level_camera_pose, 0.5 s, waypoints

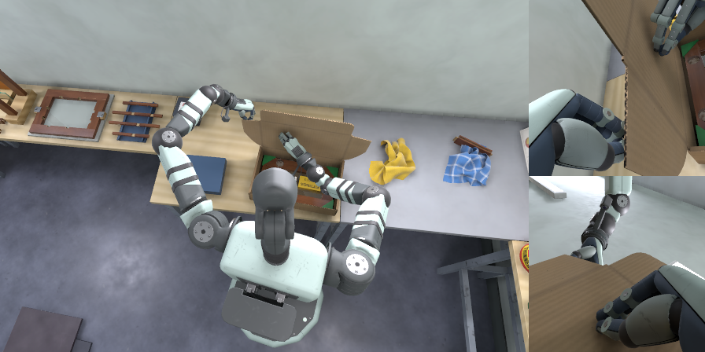R 20 1151 651, -44 31 84, -43 -90 10, 0, tips 12 33 105, 19 39 105, 6 41 105, -8 35 51. L -111 1135 721, 9 98 -18, -92 1 -39, 0, tips 13 -35 104, 20 -41 105, 5 -42 105, -8 -35 51. Base. Camera 1397, -4 92 38, 100 4 0
R505788413456531584457410510000t500500500i500500500m500500500r500500500 L472784430509598482408501461000t500500500i500500500m500500500r500500500 B500500500

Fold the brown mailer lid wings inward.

Rt501505498i501501500m500499499 L470784422513598484420501440000t500495498i499503499m499504499
